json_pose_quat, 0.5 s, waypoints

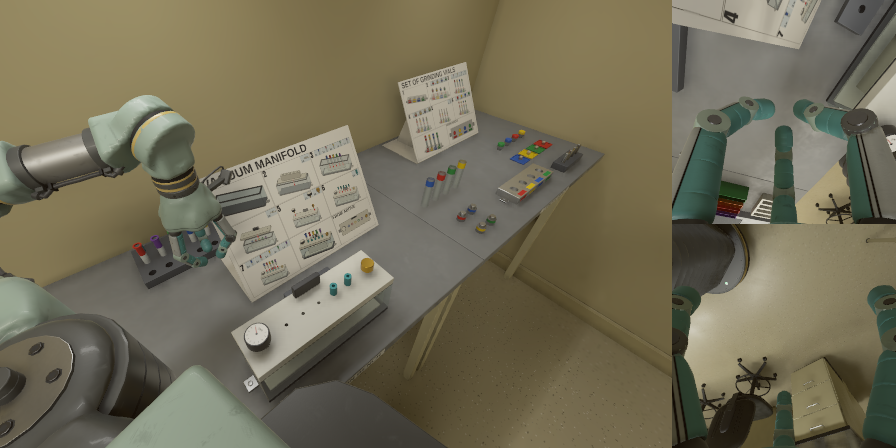R 332 -430 442, 0 0 -100, 14 -99 0, 142, tips 0 -84 145, 73 42 146, -72 42 146. L 261 459 196, 2 0 -100, 62 -78 1, 21, tips 0 18 146, 16 -9 147, -16 -9 146. Base. Head 35 42. Camera 91 48 612, 60 43 -68, 58 -82 0
{"right": {"position": [0.332, -0.430, 0.442], "rotation": [0.001, 0.997, 0.072, 0.002], "gripper": 0.142, "thumb": [0.000, -0.084, 0.145], "index": [0.073, 0.042, 0.146], "middle": [-0.072, 0.042, 0.146]}, "left": {"position": [0.261, 0.459, 0.196], "rotation": [0.003, 0.944, 0.331, 0.007], "gripper": 0.021, "thumb": [0.000, 0.018, 0.146], "index": [0.016, -0.009, 0.147], "middle": [-0.016, -0.009, 0.146]}, "base": [0.000, 0.000, 0.000], "head": [0.615, 0.740]}

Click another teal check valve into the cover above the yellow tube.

{"right": {"position": [0.333, -0.430, 0.442], "index": [0.073, 0.042, 0.145], "middle": [-0.072, 0.041, 0.146]}, "left": {"position": [0.279, 0.658, 0.188], "rotation": [-0.002, 0.931, 0.364, -0.003], "thumb": [0.000, 0.019, 0.146]}, "head": [0.616, 0.740]}
